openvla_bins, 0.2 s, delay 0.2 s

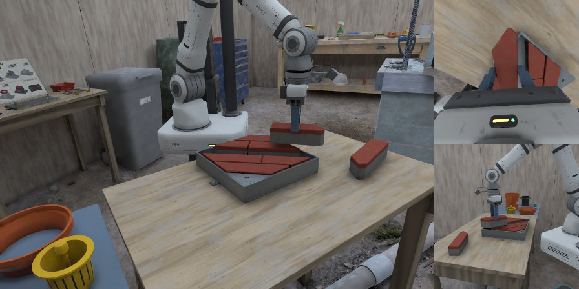R 228 -61 830, 6 91 40, -33 40 -86, 50. Base. Camera 416, -7 -92 -39

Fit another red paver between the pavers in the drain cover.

123 133 126 127 124 128 88 128 128 128
